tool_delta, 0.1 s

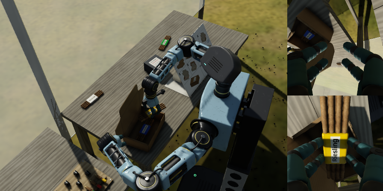R -28 1354 1086, 1 100 0, 57 -1 -82, 39, tips 19 -27 130, 19 28 131, -19 28 131, -19 -27 131. L -209 1295 836, 4 86 51, -93 22 -29, 28, tips 19 22 131, 19 -22 131, -19 -22 131, -19 22 131. Base. Camera 1495, -4 75 67, 100 6 0

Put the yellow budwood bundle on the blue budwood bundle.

R466505506500499464485t500512497i500482495m500482495r500517495 L474500511513490534501t500500500i500500500m500500500r500501500 B500500500
